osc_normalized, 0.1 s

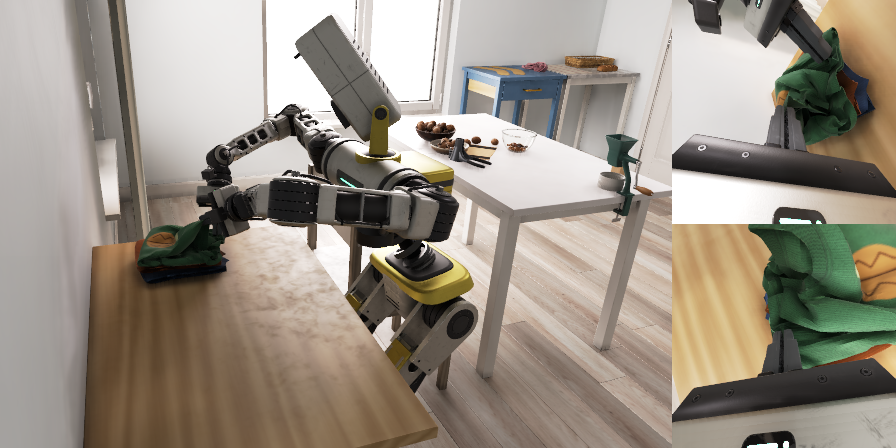R 328 -315 67, 25 56 -79, 91 -41 0, 3. L 380 -229 145, 37 -80 -47, -20 43 -88, 2. Base. Camera 713 1041 710, -44 -80 -41, -88 47 3

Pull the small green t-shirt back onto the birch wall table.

[0.013, -0.008, -0.002, 0.000, 0.000, 0.000, 0.90, 0.000, 0.000, 0.000, 0.000, 0.000, 0.000, 1.00, 0.000, 0.000, 0.000]
